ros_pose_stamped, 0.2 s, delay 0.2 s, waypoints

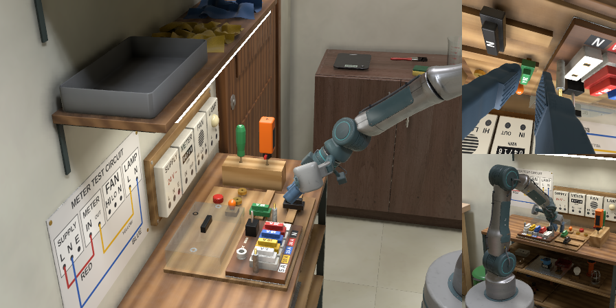R 493 -235 102, 61 -15 -78, 33 94 8, 24. Base. Camera 740 1211 984, -5 -89 -45, -100 8 -4
pose: {position: {x: 0.4933, y: -0.2349, z: 0.1015}, orientation: {x: 0.174, y: 0.928, z: -0.018, w: 0.330}}
gripper: {position: 0.0235}
base: {forward: 0.0000, left: 0.0000, turn_left: 0.000}

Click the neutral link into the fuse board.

pose: {position: {x: 0.4610, y: -0.2818, z: 0.0850}, orientation: {x: 0.175, y: 0.930, z: -0.030, w: 0.322}}
base: {forward: 0.0004, left: 0.0006, turn_left: 0.000}
